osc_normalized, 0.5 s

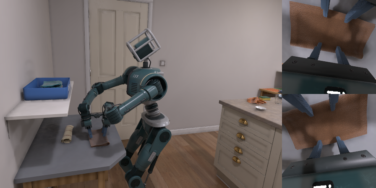R 429 2 796, -19 2 -98, 2 100 2, 47. L 335 4 797, 19 -1 -98, -1 -100 0, 47. Base. Camera 532 1320 1426, -33 -91 -24, -94 33 4

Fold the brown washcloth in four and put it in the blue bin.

[-0.019, 0.013, -0.090, 0.001, 0.001, 0.014, 0.15, -0.012, 0.012, -0.088, 0.000, 0.002, 0.013, 0.15, 0.000, 0.000, 0.000]
